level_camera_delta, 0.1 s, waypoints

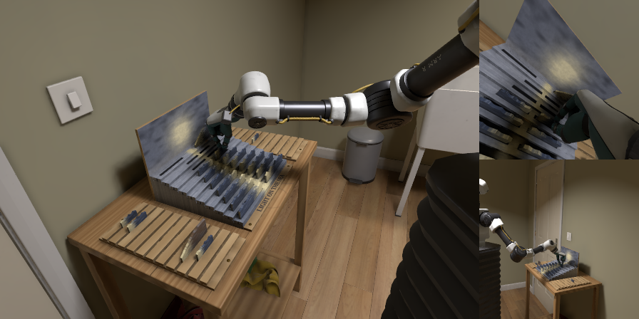R -78 407 765, -2 99 17, -86 -10 51, 0, tips 15 38 124, 16 54 126, 7 44 65, -10 42 57, -22 42 52. Base. Camera 1354, -3 52 86, 100 6 0

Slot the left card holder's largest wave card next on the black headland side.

R499507498500500500501t501507498i501494498m500500501r500499500l500500500 B501501500
